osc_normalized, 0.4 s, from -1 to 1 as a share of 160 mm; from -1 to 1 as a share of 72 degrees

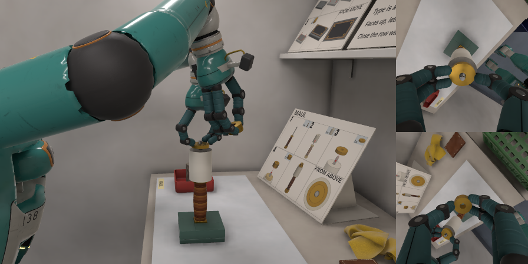R 554 -63 1125, 35 12 -93, -61 -72 -32, 21, tips 0 -20 145, 12 18 146, -12 18 146. L 507 102 1044, -3 0 -100, -83 -56 3, 35, tips 0 28 130, 12 -24 131, -12 -24 131. Base. Camera 414 -742 1247, 10 97 -20, 99 -10 0

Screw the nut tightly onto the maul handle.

[0.000, 0.000, 0.000, 0.000, 0.000, 0.000, 0.91, 0.000, 0.000, 0.000, 0.000, 0.000, 0.000, 0.000, 0.000, 0.000, -0.001, 0.001, -0.039, 0.000, 0.000, 0.000, 0.45, 0.000, 0.042, 0.014, 0.000, -0.034, 0.009, 0.000, -0.041, 0.012, 0.000, 0.000, 0.000]
